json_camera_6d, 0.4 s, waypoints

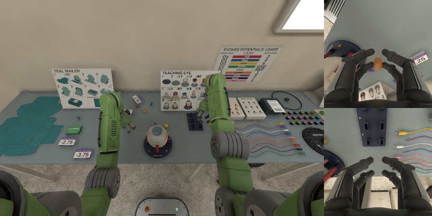R 254 68 769, 0 75 66, 100 -1 0, 18, tips 19 -17 147, 18 17 147, -18 17 146, -18 -17 146. L -199 116 756, 9 57 82, -71 -54 45, 15, tips 18 16 146, 18 -16 147, -18 -17 147, -18 17 147. Base. Head 0 50. Camera 780, 0 -64 -77
{"right": {"position": [0.254, 0.068, 0.769], "rotation": [-0.005, -0.660, 0.751, 1.000, -0.006, 0.001], "gripper": 0.018, "thumb": [0.019, -0.017, 0.147], "index": [0.018, 0.017, 0.147], "middle": [-0.018, 0.017, 0.146], "ring": [-0.018, -0.017, 0.146]}, "left": {"position": [-0.199, 0.116, 0.756], "rotation": [-0.699, 0.618, -0.359, -0.710, -0.540, 0.452], "gripper": 0.015, "thumb": [0.018, 0.016, 0.146], "index": [0.018, -0.016, 0.147], "middle": [-0.018, -0.017, 0.147], "ring": [-0.018, 0.017, 0.147]}, "base": [0.000, 0.000, 0.000], "head": [0.001, 0.873]}

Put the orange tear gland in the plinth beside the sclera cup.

{"right": {"position": [0.254, 0.068, 0.768], "rotation": [-0.005, -0.661, 0.750, 1.000, -0.007, 0.001], "gripper": 0.018, "thumb": [0.019, -0.017, 0.147], "index": [0.018, 0.017, 0.147], "middle": [-0.018, 0.018, 0.146], "ring": [-0.018, -0.018, 0.146]}, "left": {"position": [-0.133, 0.222, 0.727], "rotation": [-0.699, 0.619, -0.358, -0.710, -0.541, 0.451], "gripper": 0.016, "thumb": [0.018, 0.016, 0.146], "index": [0.018, -0.016, 0.147], "middle": [-0.018, 0.000, 0.140], "ring": [-0.018, 0.000, 0.140]}, "base": [0.000, 0.000, 0.000], "head": [-0.002, 0.873]}
